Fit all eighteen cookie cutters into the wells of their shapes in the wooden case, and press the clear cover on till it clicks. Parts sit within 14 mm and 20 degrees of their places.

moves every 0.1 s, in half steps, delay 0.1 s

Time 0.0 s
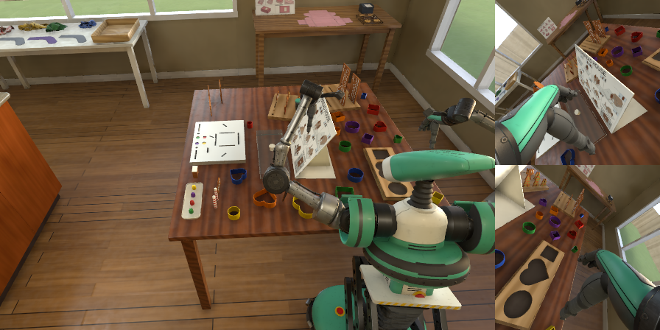C543 R677694491501600500509500600096t515488623i521606624m504606625r487607622l472604602e745683437 L554678501500600500492500400096t515512623i521394624m504394625r487393622l472396602e519696437

hold
R499492497e498502508 L499492497
R498476495502500501500e496502520 L501476494e504492514
R499458493503500499500e492494523 L500458491503500499500e506480519
R501448494e488484523 L499450493e509470518
R500444496e484480521 L498444495e513462518
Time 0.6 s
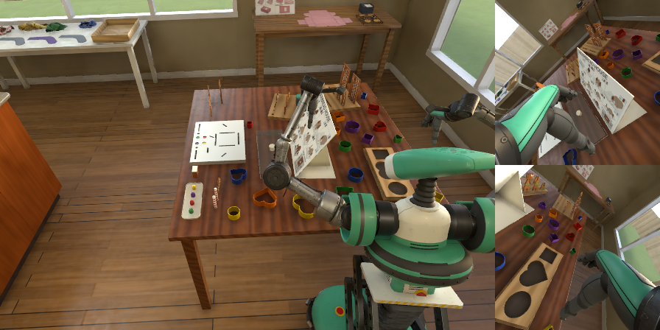C543 R677688491501600501509499600096t515488623i521606624m504606625r487607622l472604602e744682440 L554673501500600501492501400096t515512623i521394624m504394625r487393622l472396602e520693439

R500452500500500500500e488474510 L500452500e511460510
R501462503e491474504 L501460503e507464504
R499460502e489474503 L501460503e506462501
R500464500e489478503 L501464503e505464498
R499470502e491484504 L501472503e504470500
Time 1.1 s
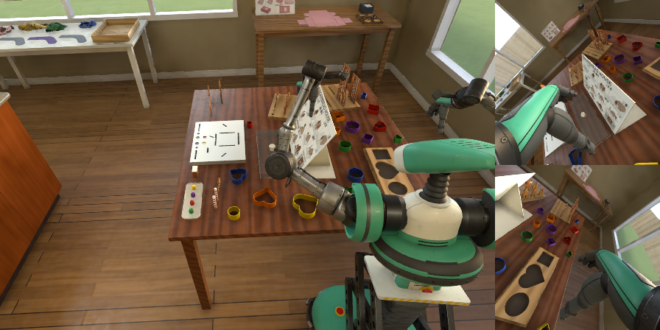C543 R677674490501600501509498600096t515488623i521606624m504606625r487607622l472604602e741675443 L554659500500600501493501400096t515512623i521394624m504394625r487393622l472396602e523682442

R500472504e490486506 L500472504e504470497
R502478505497500501500e489492508 L502478505e499472493
R500496504e492504507 L502494505497500501500e500484496
L500502504
hold
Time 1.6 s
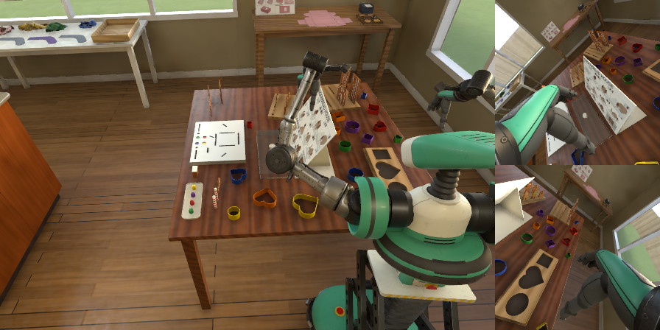C543 R677669491500600500509500600096t515488623i521606624m504606625r487607622l472604602e738673445 L554654501500600500492500400096t515512623i521394624m504394625r487393622l472396602e524675441

L500498500
hold
hold
Lr500501500
Li501500500m501500500r500518501l500505503
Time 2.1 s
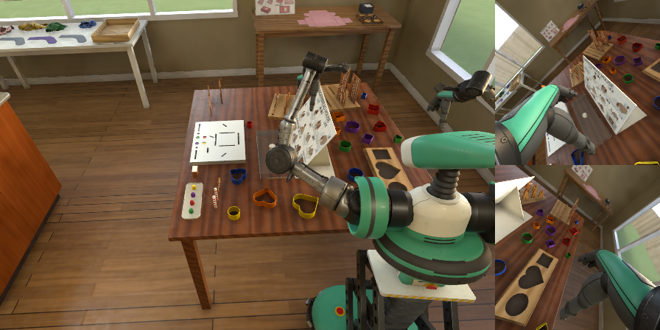C543 R677669491501600500509500600096t515488623i521606624m504606625r487607622l472604602e738673445 L554654501500600500492500400096t515512623i521394624m504394625r487393622l472396602e524675441

Li502500500r500547490l503533507
Lm502500500r502563461l507560489
Li502500500r503546449l507559460
Lr502520460l502532454
Ll501507470
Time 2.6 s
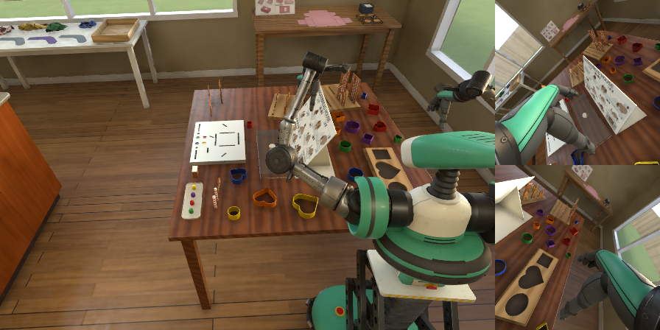C543 R677669491501600500509500600096t515488623i521606624m504606625r487607622l472604602e738673445 L554654501500600500492500400096t515512623i523395624m506394625r490459580l478462581e524675441

Lr500501493l501499491
Lr500500495l501499495
Rr500499500 Lr500499496l500499497
Ri501500500m501500500r500482501l500495503 Lr500500498l500499497
Ri502500500r501452490l503467506 Lr500500499
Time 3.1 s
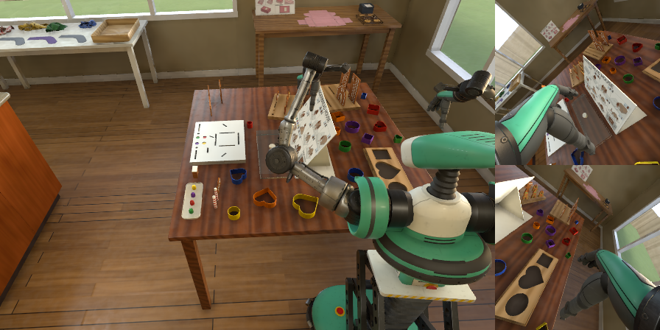C543 R677669491501600500509500600096t515488623i521606624m504606625r487606622l472604602e738673445 L554654501500600500492500400096t515512623i524395624m506394625r490460567l478461560e524675441

Rm502500500r502437461l507440489
Ri502500500r502455449l507442460
Rr502481459l502469454
Rr501497482l501494468
Rr500499496l501500491
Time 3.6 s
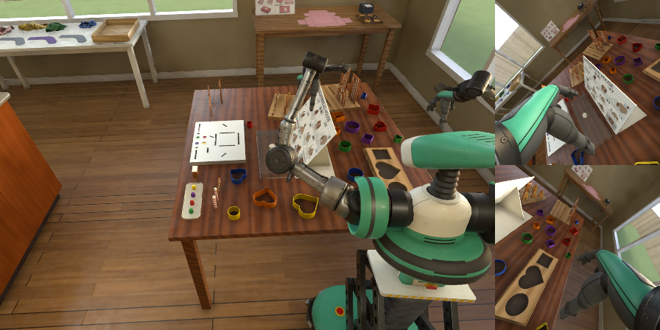C543 R677669491501600500509500600096t515488623i524605624m506606625r490540572l478538567e738673445 L554654501500600500492500400096t515512623i524395624m506394625r490460566l479461559e524675441

Rr500500495l501500496
B500501500
Rl500500498 B499503500
Rl500500499 B497506499
R498498499 B496509498
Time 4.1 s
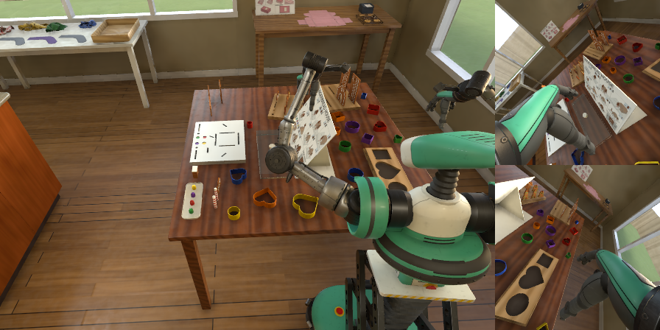C543 R677670491501600500509500600096t515488623i524605624m506606625r490540566l479539560e737673445 L554654501500600500492500400096t515512623i524395624m506394625r490460566l479461559e523675440

B496512498
B495515498
B494517498
B493519497
B492522497
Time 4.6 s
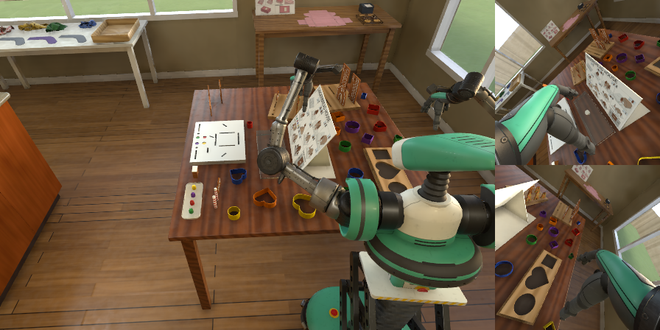C543 R669669489501600500510500600096t515488623i524605624m506606625r490540566l479539559e731673442 L546654500500600500492500400096t515512623i524395624m506394625r490460566l479461559e516675439

B491525497
B490527496
B489530495
B489532495
B488534495
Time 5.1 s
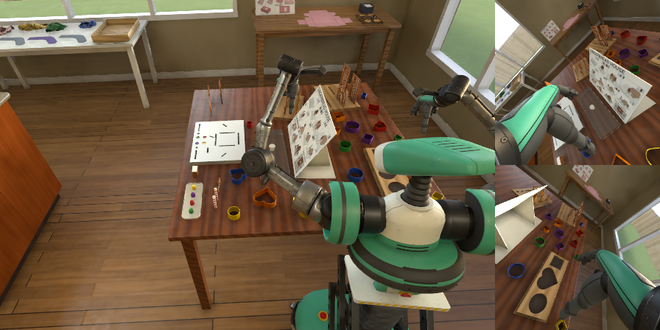C543 R656669484501600500511500599096t515488623i524605624m506606625r490540566l479539559e717673437 L533654497500600500490500401096t515512623i524395624m506394625r490460566l479461559e503675437

B487536495
B486538495
B486540495
B485542494
B484544494
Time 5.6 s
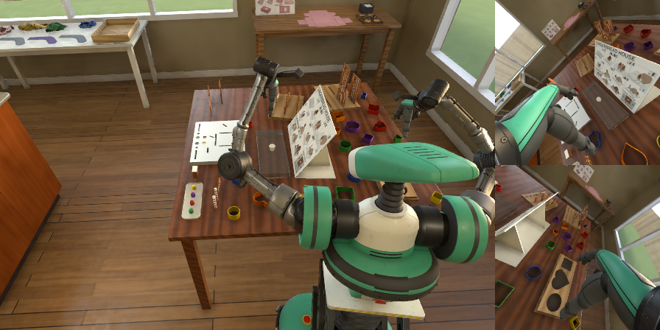C543 R637669478501600500513500599096t515488623i524605624m506606625r490540566l479539559e698673430 L514654493500600500488500401096t515512623i524395624m506394625r490460566l479461559e483675434

B484546494
B483547493
B482548493
B482549493
B482551493
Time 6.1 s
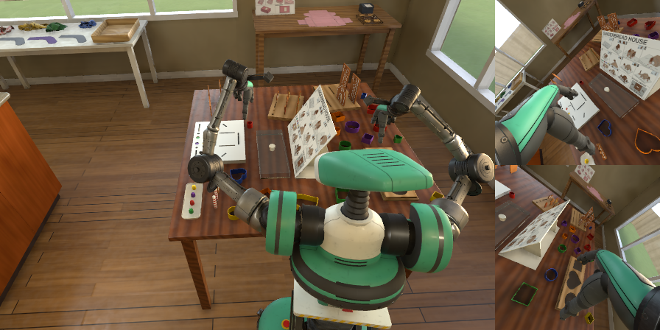C543 R613669471501600500516500599096t515488623i524605624m506606625r490540566l479539559e673673421 L491654489500600500486500401096t515512623i524395624m506394625r490460566l479461559e459675431

B482552492
B482553492
B481553493
B480554493
B480554492
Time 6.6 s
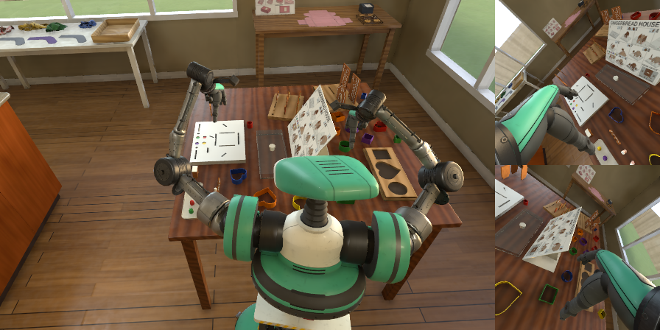C543 R589669465501600500518500598096t515488623i524605624m506606625r490540566l479539559e645673413 L467654487500600500483500401096t515512623i524395624m506394625r490460566l479461559e431675429

B481555492
B481555492
B480555492
B480555492
B480555492
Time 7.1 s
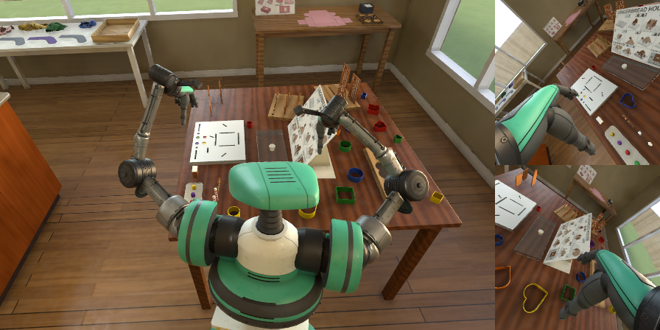C543 R557670458501600500522500598096t515488623i524605624m506606625r490540566l479539559e615673405 L437654483500600500480500402096t515512623i524395624m506394625r490460566l479461559e402675427

B481555492
B481554492
B481553493
B481553493
B481552492
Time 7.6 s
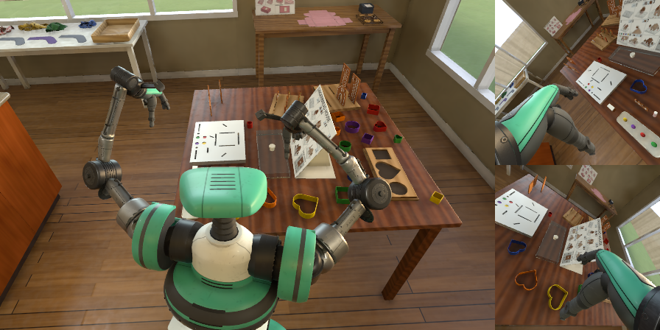C543 R529669452501600500524500597096t515488623i524605624m506606625r490540566l479539559e585673397 L410654481500600500477500403096t515512623i524395624m506394625r490460566l479461559e373675426

B482551493
B482550493
B483549493
B483547493
B484545494
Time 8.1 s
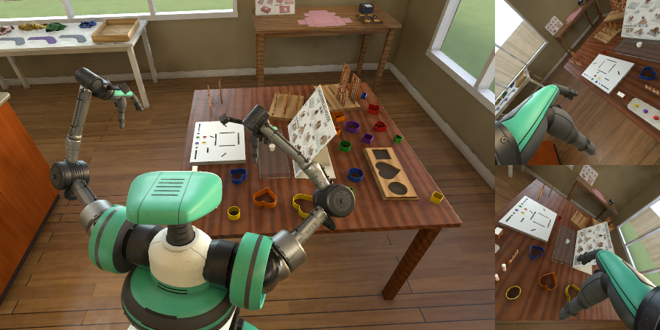C543 R505669448501600500527500596096t515488623i524605624m506606625r490540566l479539559e557673391 L387654480500600500474500403096t515512623i524395624m506394625r490460566l479461559e346675426

B484544494
B485543494
B485541494
B486538494
B487536495
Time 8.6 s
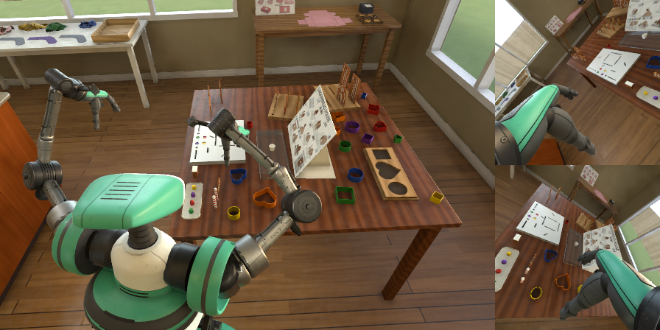C543 R480669445501600500529500596096t515488623i524605624m506606625r490540566l479539559e533673387 L362654480500600500472500404096t515512623i524395624m506394625r490460566l479461559e322675426

B488534495
B488532495
B489530496
B490528496
B491526496
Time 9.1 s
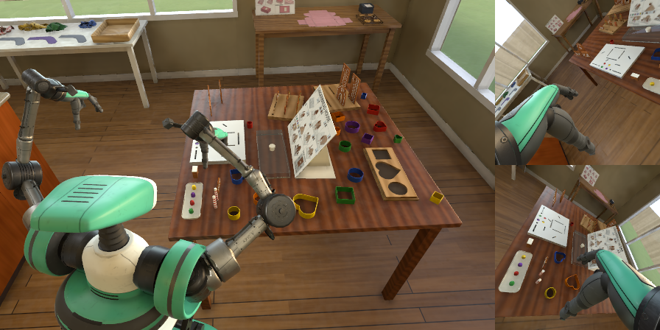C543 R463669442501600500531500595096t515488623i524605624m506606625r490540566l479539559e514673384 L346654479500600500470500405096t515512623i524395624m506394625r490460566l479461559e304675427

B492523497
B493520498
B493517498
B494515498
B496512498
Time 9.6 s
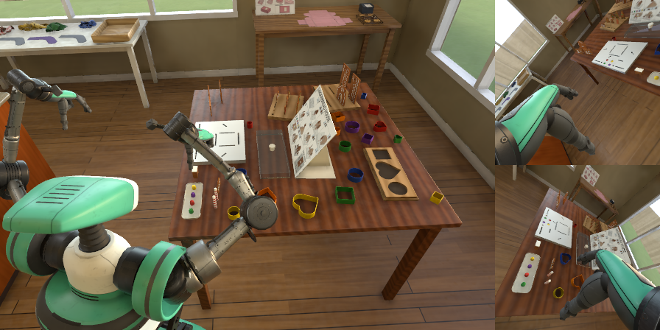C543 R453669441501600500532500595096t515488623i524605624m506606625r490540566l479539559e502673382 L335654480500600500469500405096t515512623i524395624m506394625r490460566l479461559e292675428

B497510498
B497507499
B498504499
B500502500
B503505499
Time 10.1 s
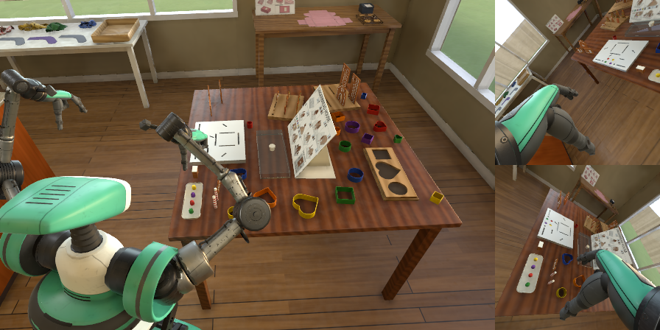C543 R449669441501600500533500595096t515488623i524605624m506606625r490540566l479539559e497673381 L332654480500600500469500405096t515512623i524395624m506394625r490460566l479461559e288675428

B508511498
B514519497
B519526496
B523533494
B527539493
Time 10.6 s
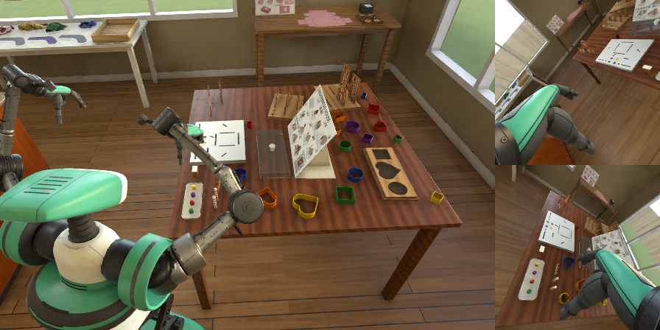C543 R443669449501600500534500594096t515488623i524605624m506606625r490540566l479539559e492673388 L327654490500600500468500405096t515512623i524395624m506394625r490460566l479461559e283675437

B531544492
B534549492
B536552491
B538554490
B539555490
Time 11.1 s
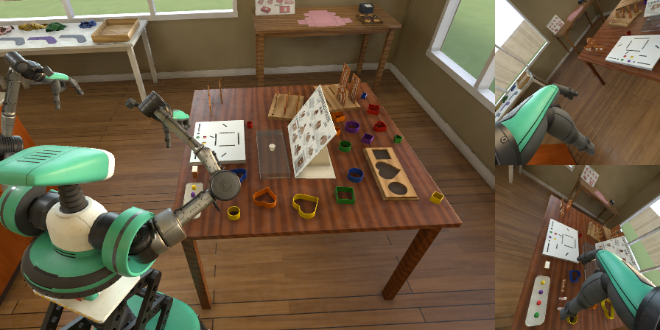C543 R428669473501600500537500593096t515488623i524605624m506606625r490540566l479539559e475673409 L313654517500600500465500406096t515512623i524395624m506394625r490460566l479461559e268675464

B538555491
B537554491
B536551491
B534548492
B531544493
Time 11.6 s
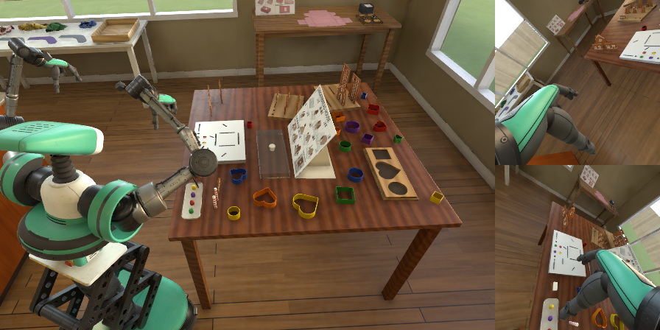C543 R411669500501600500540500592096t515488623i524605624m506606625r490540566l479539559e457673434 L298654548500600500461500408096t515512623i524395624m506394625r490460566l479461559e252675497

B527538493
B522532494
B517526495
B513518497
B508510499
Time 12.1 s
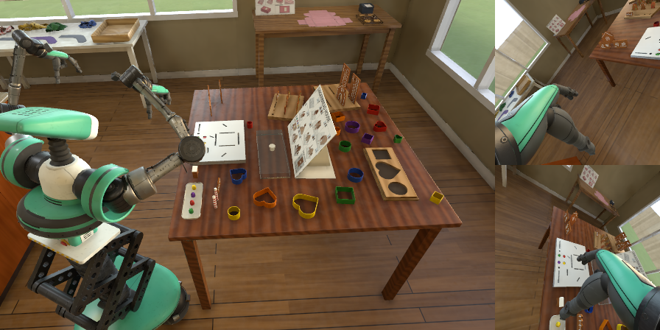C543 R402669518501600500542500591096t515488623i524605624m506606625r490540566l479539559e445673452 L290654568500600500459500409096t515512623i524395624m506394625r490460566l479461559e241675520

hold
B504502499
B508503498
B513505498
B518507498
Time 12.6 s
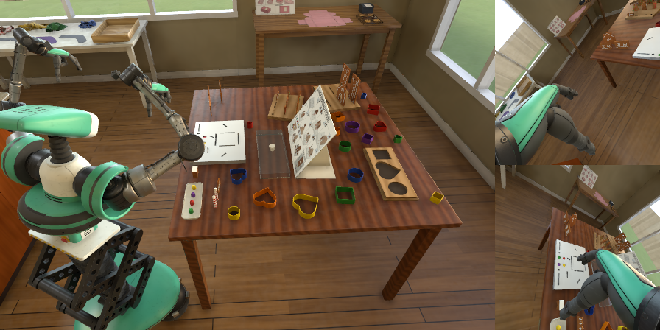C543 R402669519501600500542499591096t515488623i524605624m506606625r490540566l479539559e443673456 L290653570500600500459500409096t515512623i524395624m506394625r490460566l479461559e240675525

B524509497
B527510496
B530512496
B533513496
B536513495
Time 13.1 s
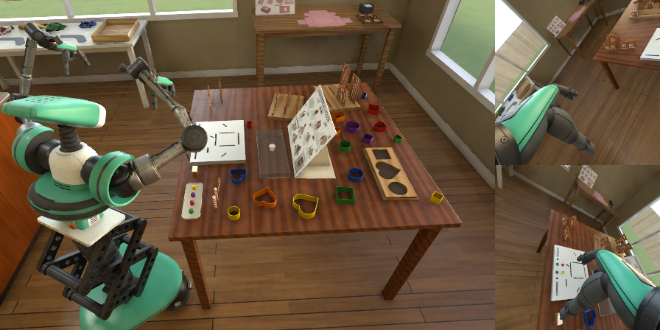C543 R404669535501600500543500590096t515488623i524605624m506606625r490540566l479539559e445673469 L293654588500600500458500409096t515512623i524395624m506394625r490460566l479461559e242675540

B537514495
B538515495
B539515495
B538514495
B536514495
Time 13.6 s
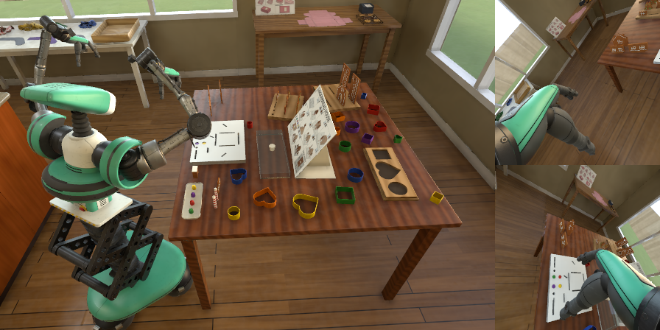C543 R408669556501600500545500589096t515488623i524605624m506606625r490540566l479539559e447673488 L297654611500600500456500410096t515512623i524395624m506394625r490460566l479461559e246675563

B535513495
B532512495
B528511496
B525510497
B521508497
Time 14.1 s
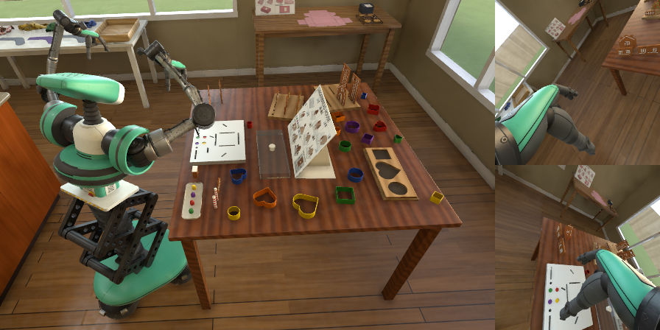C543 R411670574501600500547500588096t515488623i524605624m506606625r490540566l479539559e449673505 L302654630500600500455500411096t515512623i524395624m506394625r490460566l479461559e250675584

B516506498
B511504499
B506502499
hold
hold
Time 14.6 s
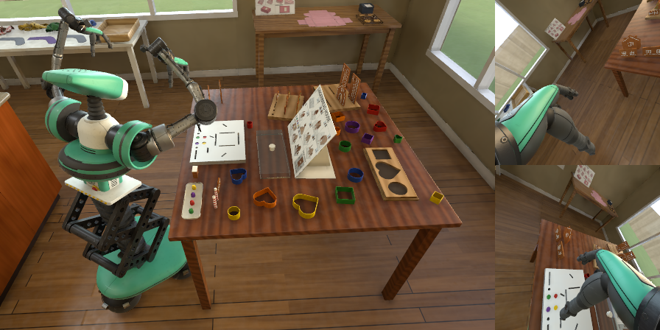C543 R413670580501600500547500588096t515488623i524605624m506606625r490540566l479539559e451673513 L304654637500600500454500411096t515512623i524395624m506394625r490460566l479461559e252675593

hold
hold
hold
R512508504t500505501i500492501m500494500e507500486
R524518506t500511501i500486501m500489500e512496473
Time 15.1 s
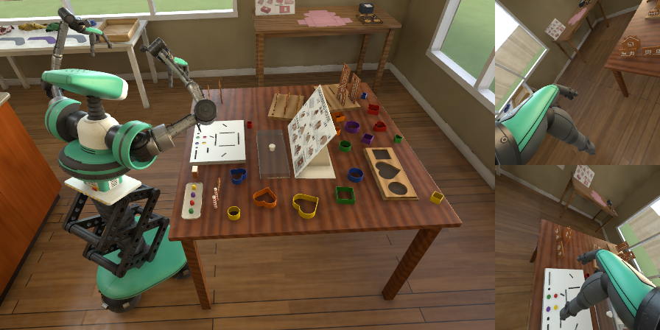C543 R413669580501600500547500588096t515488623i524605624m506606625r490540566l479539559e451673513 L304654637500600500454500411096t515512623i524395624m506394625r490460566l479461559e252675593

R541532512t500511501i500486501m500488500e520502458
R558546519500502500500t500513500i500489500m500488500e522510453
R575560526t500512500i500489500m500488500
R584566530502504501500t500513500i500489500m500488500
R588570530t500512500i500495500m500488500
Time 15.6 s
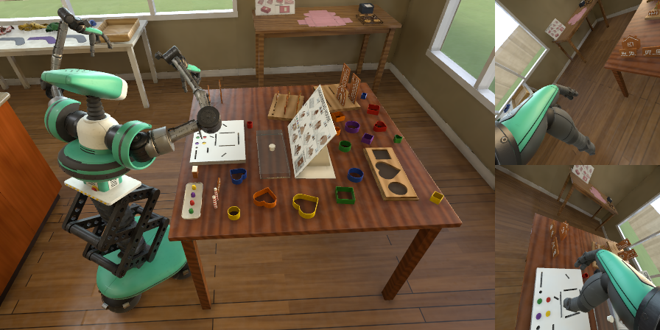C543 R428682585501600499548500588065t515506624i524584626m506587625r490540566l479539559e455676503 L303654637500600500454500411096t515512623i524395624m506394625r490460566l479461559e251675593

R591572529502504501500t500505500i500495500m500495500
R591572529t500503500m500496500
R590572531501504498500t500502500
R590572531501506498500t501515498i499493499m500492498r500501498l500501498
R590572531502506501500t500501500i500498500m500499500r500501500l501500500
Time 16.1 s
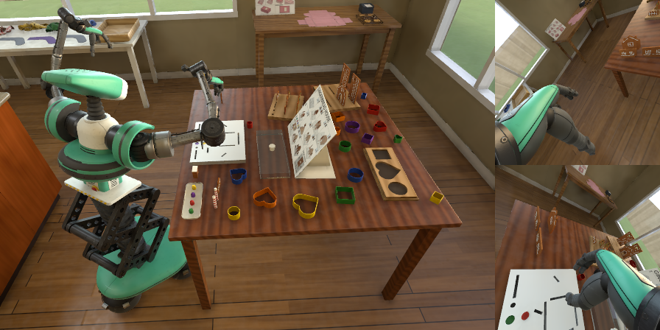C543 R453702593500600499551501586048t515515624i524578626m506578625r490540566l479539559e459686496 L304654637500600500454500411096t515512623i524395624m506394625r490460566l479461559e251675593

R590572531502504501500i500501500l500500501
R590572531503504499500r500500501
R590574531503504499500t500497500
R588574530501504498500
R584574530501504498500
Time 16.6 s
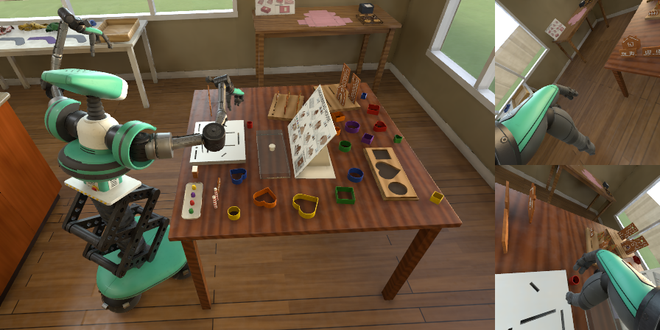C543 R478722601499600499554501584047t515516624i524577625m506578625r490541566l478539560e458694497 L304654637500600500454500411096t515512623i524395624m506394625r490460566l479461559e251675593

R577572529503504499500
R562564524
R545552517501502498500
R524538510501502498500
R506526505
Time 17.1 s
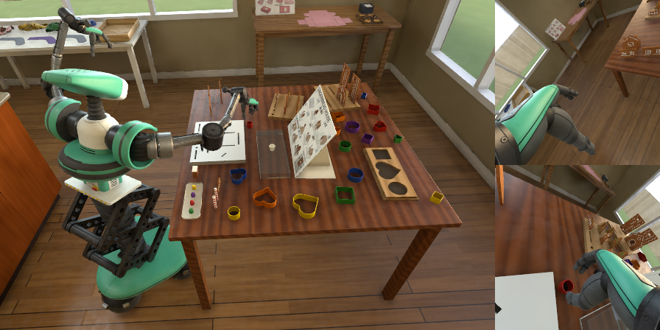C543 R495740606499600499556501583047t515516624i524577625m506578625r490541566l478539560e455699506 L304654637500600500454500411096t515512623i524395624m506394625r490460566l479461559e251675593

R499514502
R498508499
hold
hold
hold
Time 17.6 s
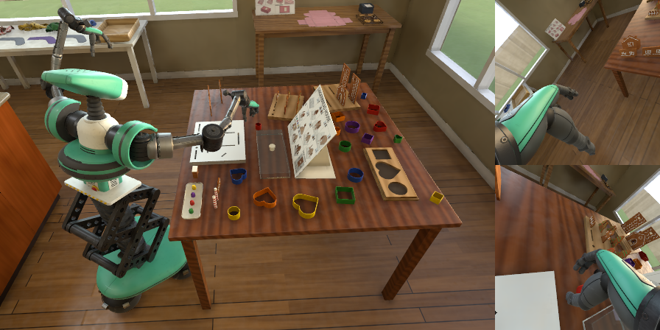C543 R495743606500600499556500583047t515516624i524577625m506578625r490541566l478539560e455701506 L304654637500600500454500411096t515512623i524395624m506394625r490460566l479461559e251675593

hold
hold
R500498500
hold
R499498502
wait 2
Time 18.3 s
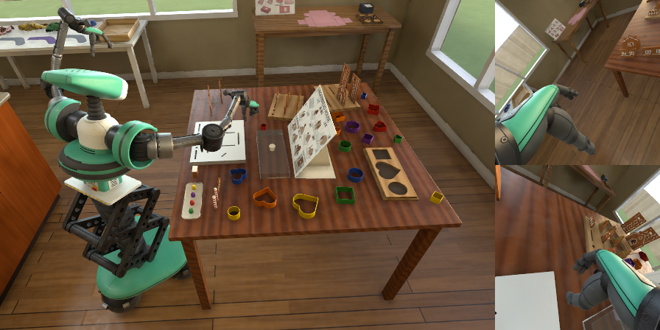C543 R495743607500600500557500582047t515516624i524577625m506578625r490541566l478539560e455701506 L304654637500600500454500411096t515512623i524395624m506394625r490460566l479461559e251675593

R510494494
R523490490
R542484484
R556482480500502500500e501484503
R564482477
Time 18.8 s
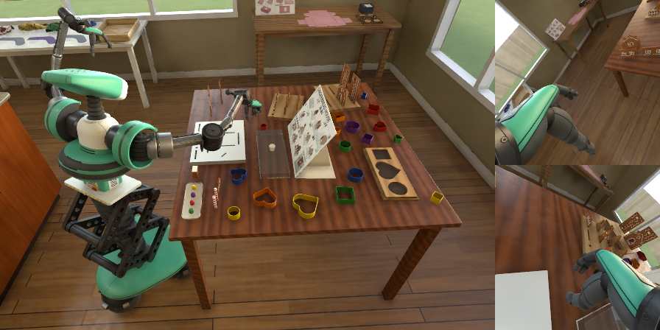C543 R500741605500600500556500583047t515516624i524577625m506578625r490541566l478539560e455700507 L304654637500600500454500411096t515512623i524395624m506394625r490460566l479461559e251675593

R564484477501502498500
R550498483
R531512489
R514520494
R505520498
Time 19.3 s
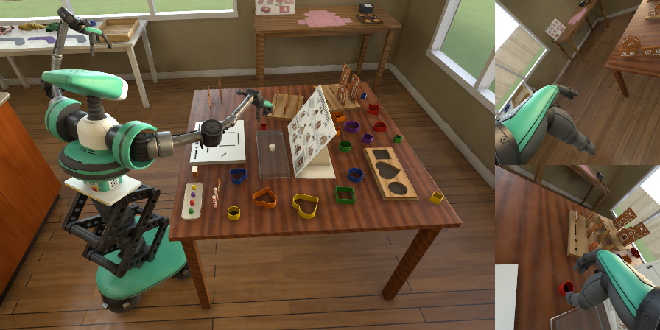C543 R514739599500600500557500582047t515516624i524577625m506578625r490541566l478539560e454698510 L304654637500600500454500411096t515512623i524395624m506394625r490460566l479461559e252675593

R500514500
R500506500
hold
hold
R500512491502500501500
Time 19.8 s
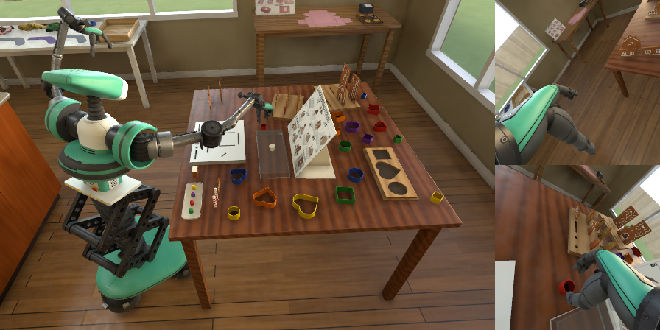C543 R515742599500600500557500582047t515516624i524577625m506578625r490541566l478539560e454699510 L304654637500600500454500411096t515512623i524395624m506394625r490460566l479461559e252675593

R501526485
R500536487
R500538496t500503500i500497500m500497500
R500528500t500509500i500491500m500492500
R500516500t500512500i500488500m500488500
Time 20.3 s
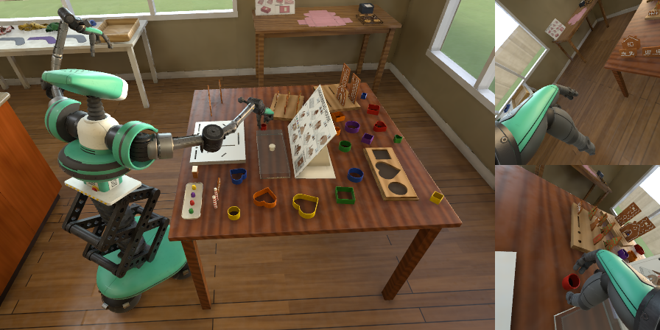C543 R515749597500600501557500582047t515516624i524577625m506578625r490541566l478539560e455702507 L304654636500600500454500411096t515512623i524395624m506394625r490460566l479461559e252675593

R500506500t500511500i500488500m500488500
R498502499t500508500i500494500m500495500
Rt500501499i500499499m500500499
Rt501506498i499498499m500498498r500500498l501500498
Rt501510497i499495498m500495497r500500497
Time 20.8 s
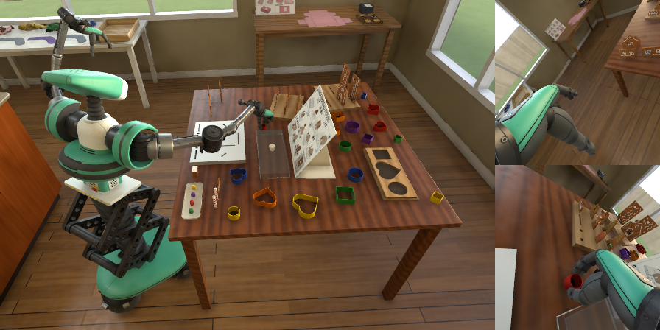C543 R515752597500600501557499582028t515524625i524567626m506568626r490541566l478539560e454703507 L303654637500600500454500411096t515512623i524395624m506394625r490460566l479461559e252675593

Rm500495498l501500497
Rt501511498i499494499m500494499r500500497l501500497
Rm500495499r500500497
R500496500l501500498
R500490500r500500497l500500498
